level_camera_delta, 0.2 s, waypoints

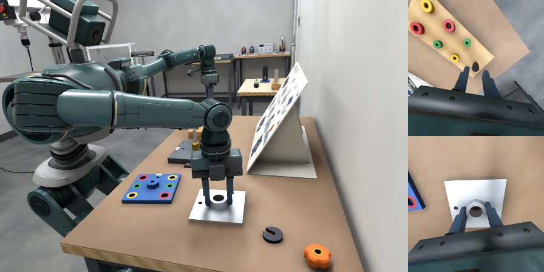R 8 370 522, 0 100 0, 100 0 0, 41. L 7 288 1155, 0 100 0, -25 0 97, 30. Base. Camera 395, -3 37 93, 100 7 0

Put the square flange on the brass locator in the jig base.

R500500500500500500490
